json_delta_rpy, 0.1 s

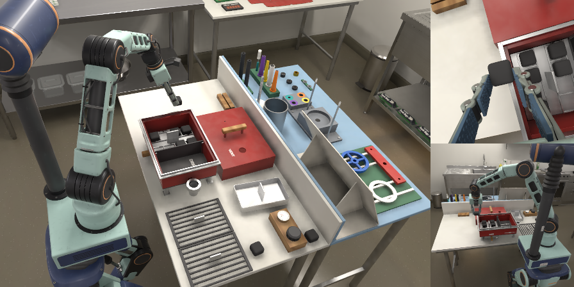R 405 443 1008, 35 0 -94, -2 -100 -1, 39. Base. Camera 68 -723 1940, 30 65 -70, 93 -37 6

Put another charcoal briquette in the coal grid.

{"arm": {"position": {"x": -19.3, "y": -16.8, "z": -3.0}, "rotation": {"roll": 0.0, "pitch": -0.1, "yaw": 0.2}, "grip": 0.21}}
